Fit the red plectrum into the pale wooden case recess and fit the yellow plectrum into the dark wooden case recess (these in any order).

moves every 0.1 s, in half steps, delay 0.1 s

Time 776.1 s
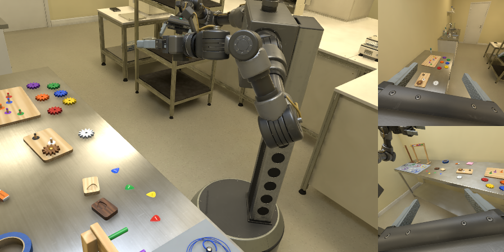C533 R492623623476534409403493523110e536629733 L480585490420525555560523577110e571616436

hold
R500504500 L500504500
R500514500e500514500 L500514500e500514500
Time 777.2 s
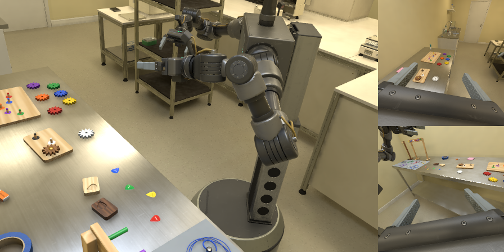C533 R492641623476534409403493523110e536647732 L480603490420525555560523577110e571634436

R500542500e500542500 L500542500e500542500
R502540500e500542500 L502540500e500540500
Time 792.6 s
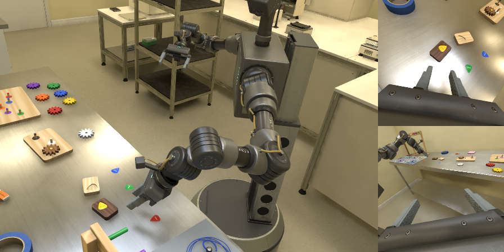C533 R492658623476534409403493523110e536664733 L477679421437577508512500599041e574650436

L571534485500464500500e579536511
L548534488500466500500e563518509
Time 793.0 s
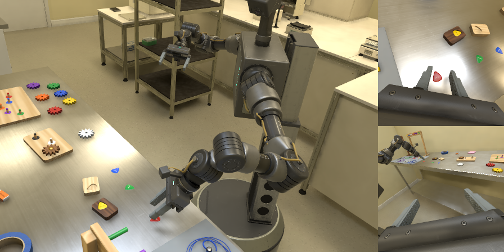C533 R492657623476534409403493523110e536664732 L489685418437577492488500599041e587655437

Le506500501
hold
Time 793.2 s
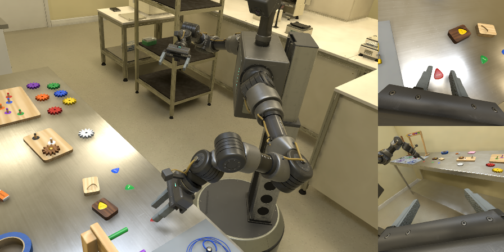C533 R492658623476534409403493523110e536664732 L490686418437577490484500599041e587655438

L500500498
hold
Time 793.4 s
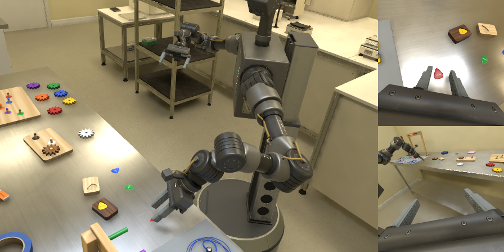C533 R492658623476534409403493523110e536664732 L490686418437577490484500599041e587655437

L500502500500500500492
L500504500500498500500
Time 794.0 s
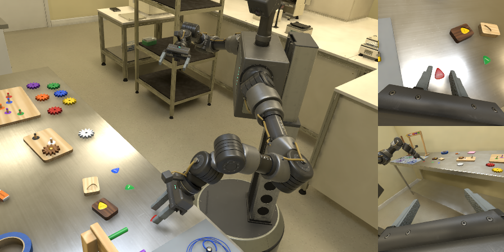C533 R492658623476534409403493523110e536664732 L490688418437577489482500598033e588656438

L500508500
L500506500
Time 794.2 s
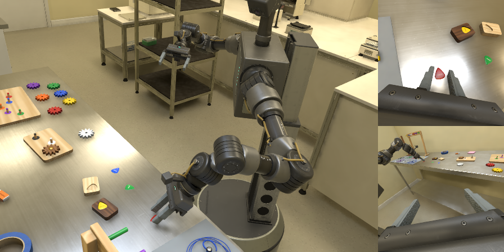C533 R492658623476534409403493523110e536664732 L490689418437577489482500598033e588656438

L500504500
L500504500
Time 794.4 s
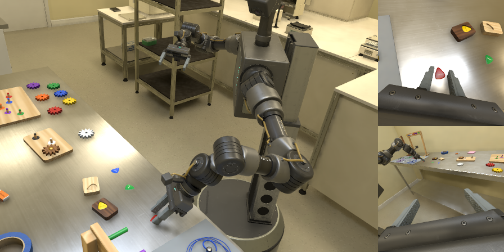C533 R492658623476534409403493523110e536664732 L490690418437577489482500598033e588656438

L500506500
L500500500
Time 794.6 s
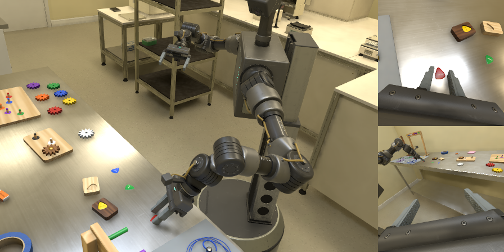C533 R492658623476534409403493523110e536664732 L490690418437577489482500598033e588656438

hold
hold
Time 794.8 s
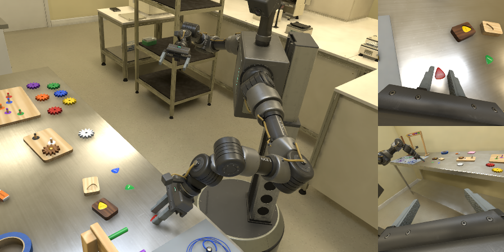C533 R492658623476534409403493523110e536664732 L490690418437577489482500598033e588656438

hold
hold
hold
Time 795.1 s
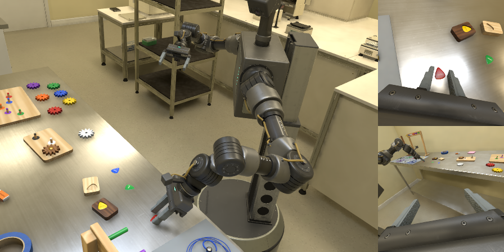C533 R492658623476534409403493523110e536664732 L490690418437577489482500598033e588656438

L500500500500500500490
hold
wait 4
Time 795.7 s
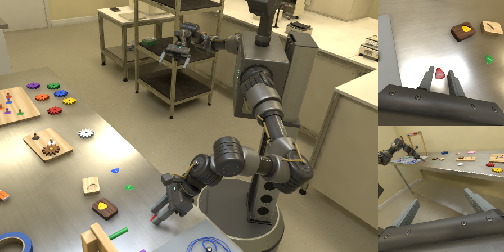C533 R492658623476534409403493523110e536664732 L490690418437577489482500598025e588656438

hold
hold
L498486502500498500500
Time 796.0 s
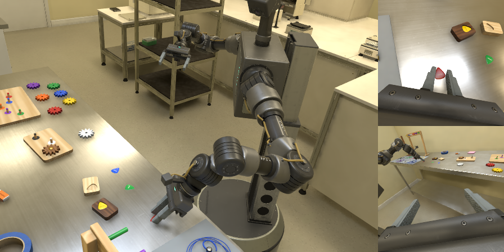C533 R492658623476534409403493523110e536664732 L490690418437577489482500598025e588656438

L489472507
L463458521500498500500
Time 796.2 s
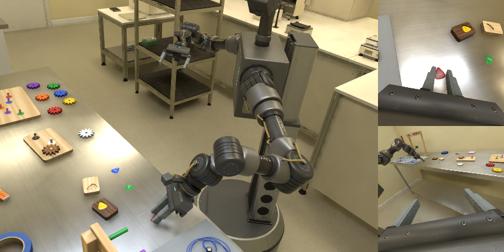C533 R492658623476534409403493523110e536664732 L489688418437577488481500598025e587655437

L437452536500496500500
L415460545
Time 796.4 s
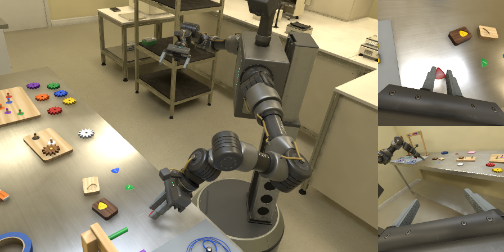C533 R492657623476534409403493523110e536664732 L485683420437577488481500598025e581651436

L406474550500496500500
L404488551
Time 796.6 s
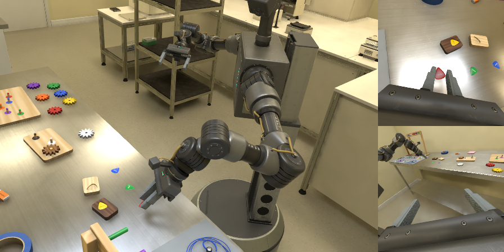C533 R492658623476534409403493523110e536664732 L476680425438577487479500598025e573644435

L404496553500498500500
L404504553500498500500
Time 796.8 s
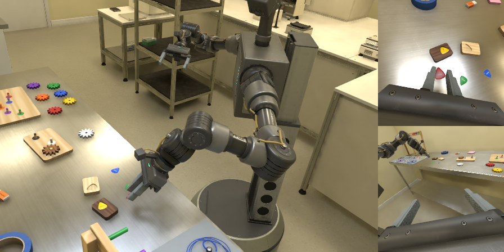C533 R492658623476534409403493523110e536664732 L466679431438577486478500598025e565637435

L404510553500496500500
L413516547500496500500e416436521
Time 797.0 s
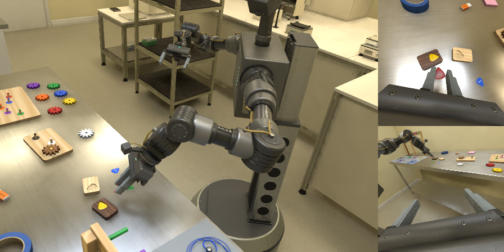C533 R492658623476534409403493523110e536664732 L456679437438577485477500597025e555630437

L426520538e430444523
L452520526500498502500e453462518
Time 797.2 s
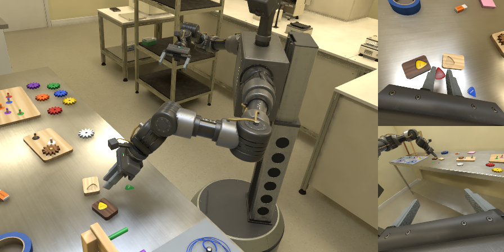C533 R491658623476534409403493523110e536664732 L447681441439578484476500597025e547624439

L474518515
L491512505
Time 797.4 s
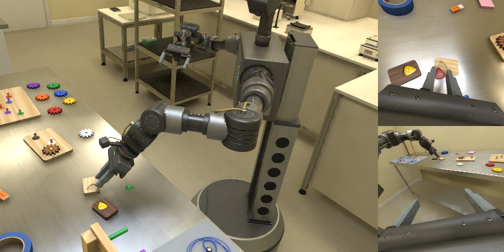C533 R491658623476534409403493523110e536664732 L442683444439577484475500597025e544622441

hold
hold
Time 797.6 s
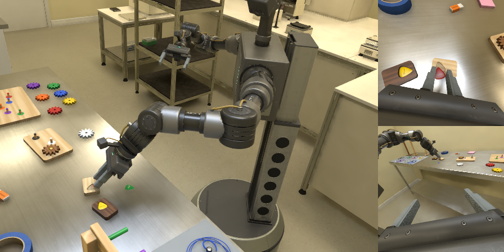C533 R492658623476534409403493523110e536664732 L442684444439577484475500597025e544622441

hold
hold
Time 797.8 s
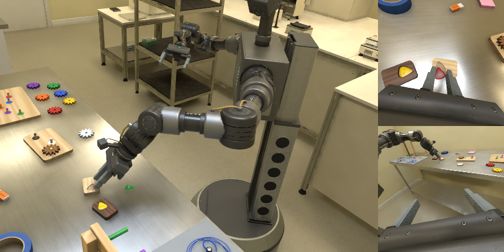C533 R492658623476534409403493523110e536664732 L442684444438577484475500597025e544622441

L498500500
L492500497500498500500
L490502497
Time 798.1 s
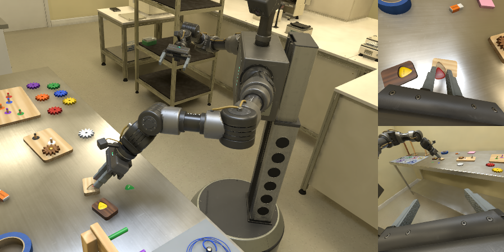C533 R492658623476534409403493523110e536664732 L441684444438577484475500597025e543621441

L488502496e489486507
L488502496e489484507
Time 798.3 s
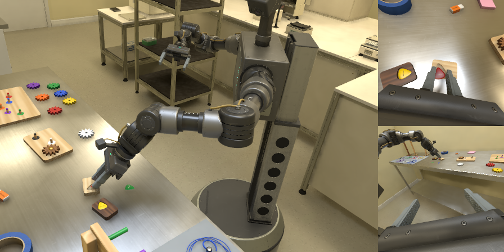C533 R492658623476534409403493523110e536664732 L440685444439577483474500597025e542620442

L488500496
L492504497
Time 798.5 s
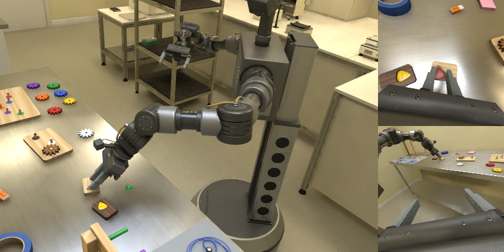C533 R492658623476534409403493523110e536664732 L439685443439577483474500597025e541619442

L494504497
L496504497
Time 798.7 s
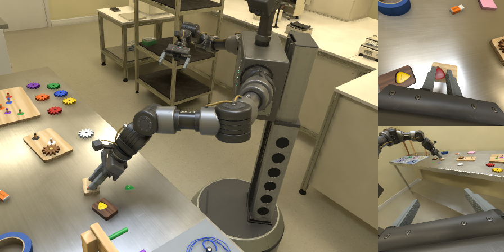C533 R492658623476534409403493523110e536664732 L438685443439577484474500597025e540619443

L498504500
L500504500
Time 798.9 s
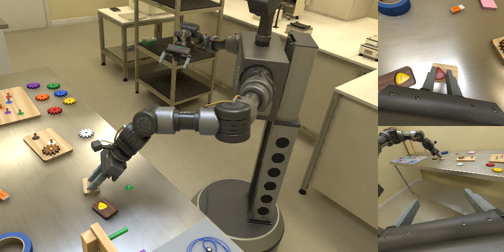C533 R492658623476534409403493523110e536664732 L438686443439577483474500597025e540619443

L500504500
L502504500
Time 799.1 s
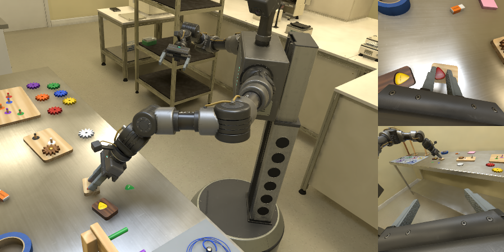C533 R492658623476534409403493523110e536664732 L438686443438577483474500597025e540619443

L500500500
hold
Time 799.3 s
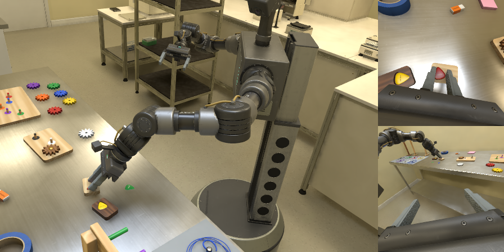C533 R492658623476534409403493523110e536664732 L438686443438577483474500597025e540619443

hold
hold
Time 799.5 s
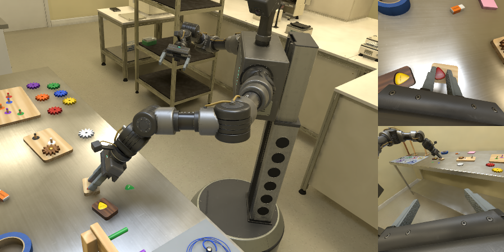C533 R492658623476534409403493523110e536664732 L438686443438577483474500597025e540619443

hold
hold
L502500500500500500507
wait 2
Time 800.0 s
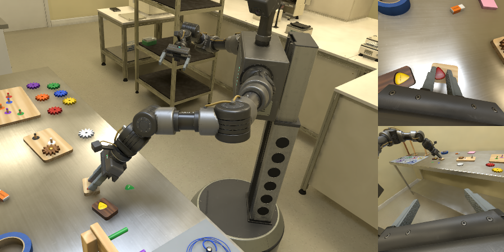C533 R492658623476534409403493523110e536664732 L438686443438577483474500597028e540619443

hold
L500498500
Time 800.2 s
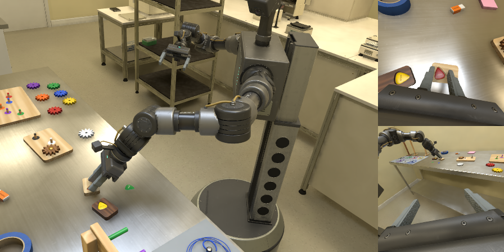C533 R492658623476534409403493523110e536664732 L438686443438577483474500597032e540619443

L500492500
L500482500500498500516
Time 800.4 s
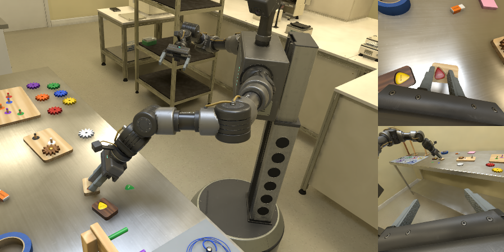C533 R492658623476534409403493523110e536664732 L438686443439577483474500597032e540619443

L504466503500492500500
L511446508500486500517
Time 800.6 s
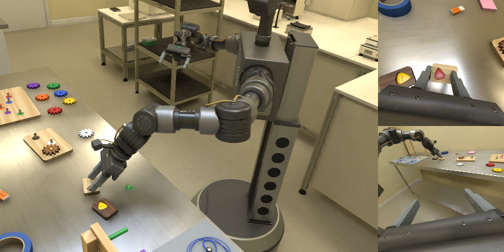C533 R492658623476534409403493523110e536664732 L438683443439577482472500596048e540617443

L530428518500480500500
L547418529500476500517
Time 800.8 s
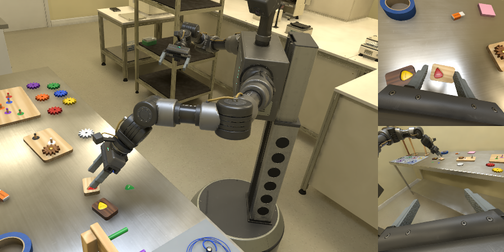C533 R491658623476534409403493523110e536664732 L441676444440577478466500594063e541615443

L558418536500474500500
L558430536500474500500
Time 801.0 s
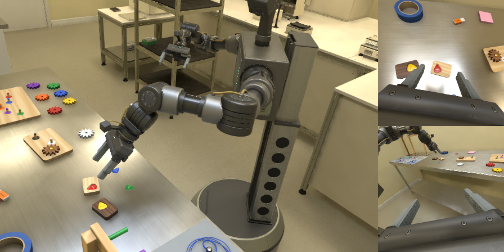C533 R492658623476534409403493523110e536664732 L447667448442577473457499590079e543611443

L541450526498478500500e498452516
L524470515498484498500e494454517
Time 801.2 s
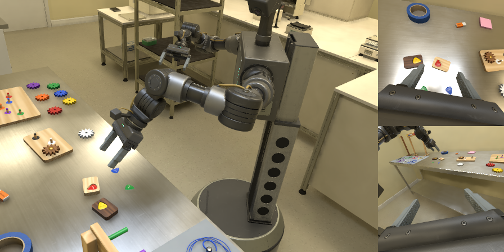C533 R492658623476534409403493523110e536664732 L452661451444576468450500587079e543607444

L511486506500490498500e494468513
L504496501
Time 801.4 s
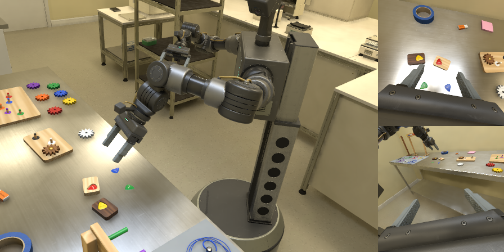C533 R492658623476534409403493523110e536664732 L453659452446577466447500585079e543603446

hold
hold
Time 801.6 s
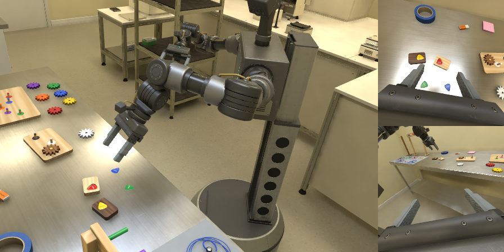C533 R492658623476534409403493523110e536664732 L453659452446577466446500584079e543603446

hold
hold
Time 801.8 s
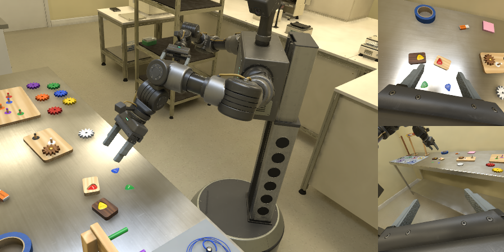C533 R492658623476534409403493523110e536664732 L453659452446577466446500584079e543603446

hold
hold
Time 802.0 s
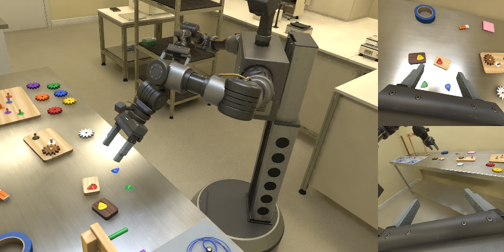C533 R492658623476534409403493523110e536664732 L453659452446577466446500584079e543603446

hold
hold
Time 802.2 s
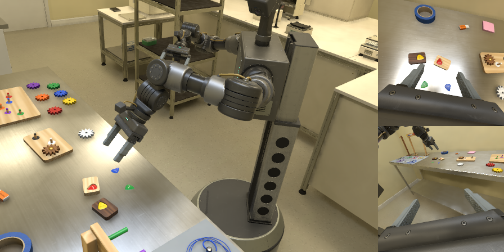C533 R492658623476534409403493523110e536664732 L453659452446577466446500584079e543603446

hold
hold
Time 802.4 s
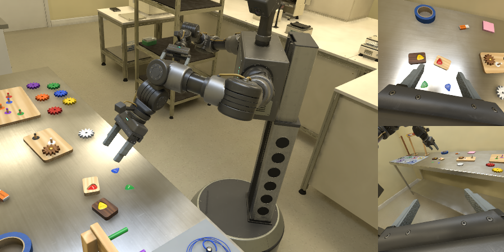C533 R492658623476534409403493523110e536664732 L453659452446577466446500584079e543603446

done
